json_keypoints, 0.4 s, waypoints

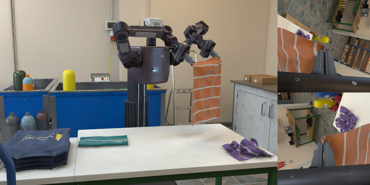R 564 -133 1255, 83 -1 -56, -56 0 -83, 2. L 564 107 1276, 83 0 -56, 56 0 83, 2. Base. Camera 1688 -1440 1349, -77 62 -16, 63 78 0
{"right": {"points": [464.4, -132.2, 1322.4, 570.1, -132.8, 1264.5, 557.5, -132.9, 1246.0]}, "left": {"points": [464.8, 106.5, 1343.1, 570.5, 106.6, 1285.3, 558.2, 106.5, 1267.1]}, "base": [0.0, 0.0, 0.000]}

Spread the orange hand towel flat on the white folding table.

{"right": {"points": [464.3, -134.0, 1322.2, 569.4, -134.6, 1263.5, 558.2, -134.6, 1246.9]}, "left": {"points": [464.8, 104.5, 1343.2, 570.0, 104.8, 1284.7, 558.8, 104.9, 1268.0]}, "base": [0.0, 0.1, -0.174]}
